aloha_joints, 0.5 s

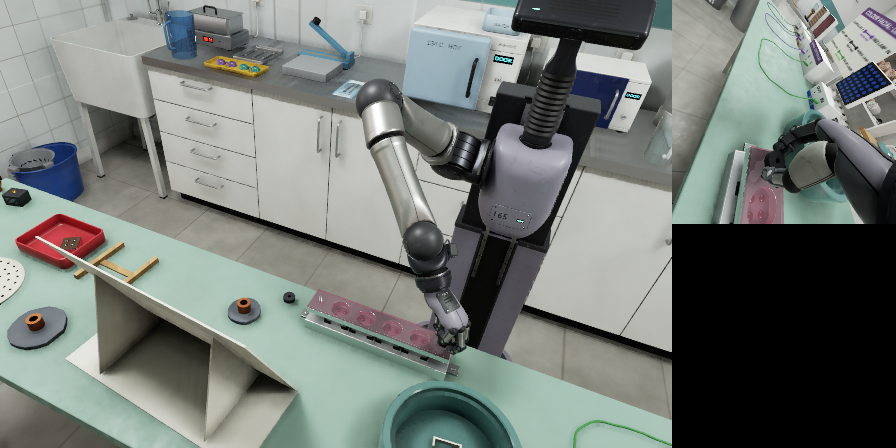R joints 139 35 31 115 136 19 158, 467 -48 80, 0 0 -100, 53 85 0, 23, tips 14 20 105, 20 55 105, 5 55 105, -8 36 47. Torso joints 729. Base. Camera 1069 -37 765, -73 -31 -61, -42 91 5
[2.418, 0.607, 0.534, 2.002, 2.373, 0.330, 2.761, 0.28, 0.014, 0.020, 0.105, 0.020, 0.055, 0.105, 0.005, 0.055, 0.105, -0.008, 0.036, 0.047, 0.729, 0.000, 0.000, 0.000]

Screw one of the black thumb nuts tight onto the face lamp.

[1.893, 0.588, 1.103, 1.439, 2.541, 1.318, 1.522, 0.40, 0.013, 0.017, 0.105, 0.020, 0.061, 0.105, 0.005, 0.061, 0.105, -0.008, 0.034, 0.053, 0.729, 0.000, 0.000, 0.000]
